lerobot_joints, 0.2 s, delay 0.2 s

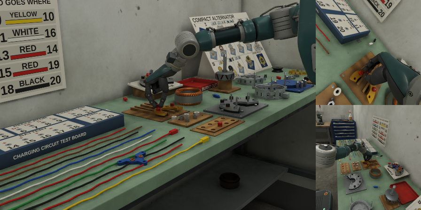R joints 77 36 -91 83 60 -49 36, 661 -84 35, -1 0 -100, 93 36 -1, 5, tips 15 34 124, 24 53 125, 6 56 125, -10 43 56, -22 42 51. Torso joints 710. Base. Camera -178 815 368, 66 -71 -27, -74 -67 -4
{"j1.pos": 77.3, "j2.pos": 36.3, "j3.pos": -90.9, "j4.pos": 82.7, "j5.pos": 60.0, "j6.pos": -48.7, "j7.pos": 35.8, "grip.pos": 6, "thumb_x.pos": 15.3, "thumb_y.pos": 34.0, "thumb_z.pos": 124.3, "index_x.pos": 23.8, "index_y.pos": 53.1, "index_z.pos": 125.0, "middle_x.pos": 6.3, "middle_y.pos": 55.9, "middle_z.pos": 125.2, "ring_x.pos": -10.2, "ring_y.pos": 42.7, "ring_z.pos": 56.3, "little_x.pos": -21.6, "little_y.pos": 41.8, "little_z.pos": 50.7, "t1.pos": 709.6, "forward.pos": 0.0, "left.pos": 0.0, "turn_left.pos": 0.0}

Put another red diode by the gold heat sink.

{"j1.pos": 77.2, "j2.pos": 36.2, "j3.pos": -90.9, "j4.pos": 82.6, "j5.pos": 59.8, "j6.pos": -48.6, "j7.pos": 35.9, "grip.pos": 0, "thumb_x.pos": 14.6, "thumb_y.pos": 40.3, "thumb_z.pos": 122.8, "index_x.pos": 23.6, "index_y.pos": 52.0, "index_z.pos": 124.7, "middle_x.pos": 6.0, "middle_y.pos": 50.0, "middle_z.pos": 122.5, "ring_x.pos": -10.3, "ring_y.pos": 42.9, "ring_z.pos": 56.1, "little_x.pos": -21.9, "little_y.pos": 41.8, "little_z.pos": 50.5, "t1.pos": 709.6, "forward.pos": 0.0, "left.pos": 0.0, "turn_left.pos": 0.0}
